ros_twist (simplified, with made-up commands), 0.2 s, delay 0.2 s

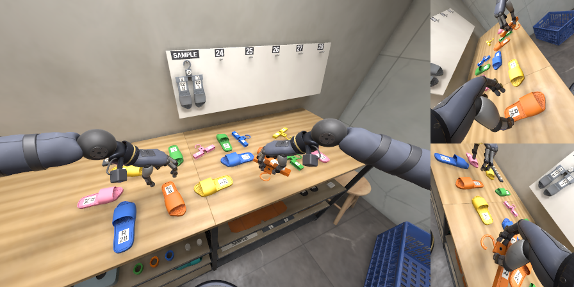R 459 -239 132, 0 0 -100, 64 77 0, 24, tips 16 26 124, 24 64 125, 6 64 125, -10 43 56, -22 42 51. L 457 141 130, 0 0 -100, -50 87 0, 60, tips 15 -10 124, 24 -84 125, 6 -84 125, -10 -40 66, -21 -39 60. Base. Head -6 40. Camera 135 -9 543, 76 -8 -64, -10 -99 0

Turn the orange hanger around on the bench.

right_twist: {linear: {x: 0.044, y: 0.041, z: -0.048}, angular: {x: 0.00, y: 0.01, z: -1.06}}
right_gripper: {position: 0.009}
right_thumb: {thumb_x: 0.000, thumb_y: 0.000, thumb_z: 0.000}
right_index: {index_x: 0.000, index_y: 0.000, index_z: 0.000}
right_middle: {middle_x: 0.000, middle_y: 0.000, middle_z: 0.000}
right_ring: {ring_x: 0.000, ring_y: 0.000, ring_z: 0.000}
right_little: {little_x: 0.000, little_y: 0.000, little_z: 0.000}
left_twist: {linear: {x: 0.000, y: 0.000, z: 0.000}, angular: {x: 0.00, y: 0.00, z: 0.00}}
left_gripper: {position: 0.060}
left_thumb: {thumb_x: 0.000, thumb_y: 0.000, thumb_z: 0.000}
left_index: {index_x: 0.000, index_y: 0.000, index_z: 0.000}
left_middle: {middle_x: 0.000, middle_y: 0.000, middle_z: 0.000}
left_ring: {ring_x: 0.000, ring_y: 0.000, ring_z: 0.000}
left_little: {little_x: 0.000, little_y: 0.000, little_z: 0.000}
cmd_vel: {linear: {x: 0.000, y: 0.000}, angular: {z: 0.00}}
head: {pan: 0.00, tilt: 0.00}
